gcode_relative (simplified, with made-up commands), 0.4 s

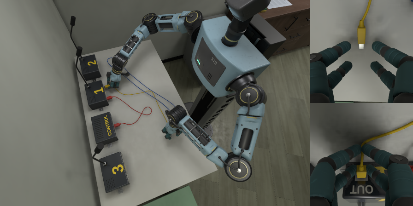R 579 -266 30, 43 1 -90, 0 100 1, 0, tips 18 -7 131, 19 8 131, -19 13 130, -19 -13 130. L 337 181 50, 0 9 -100, -100 -4 0, 31, tips 19 23 131, 19 -23 131, -19 -23 131, -19 24 131. Base. Camera 548 381 903, -20 -43 -88, -93 36 3

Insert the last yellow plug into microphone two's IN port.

T1 G91 G1 X5.3 Y-0.2 Z-0.2 A0.0 B0.0 C0.0 S0.2
